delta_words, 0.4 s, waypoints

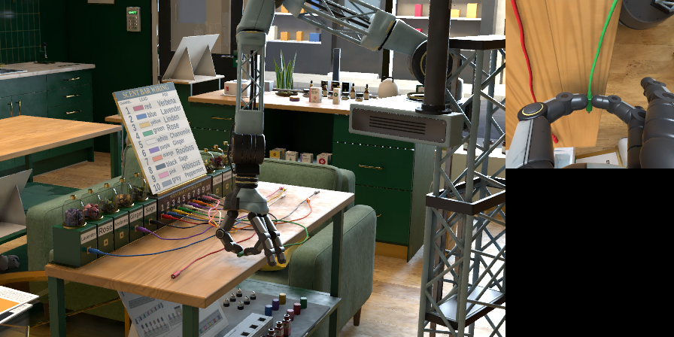R -14 669 1939, -3 98 -20, 89 -6 -44, 3, tips 0 -15 156, 30 97 175, 0 12 159, -30 97 175. Base. Camera 1569, 0 22 98, 100 -2 0

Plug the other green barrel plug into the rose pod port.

R up 23 tipaway 0 close 3t500506497i500496501m500489494r500496502 B500500500
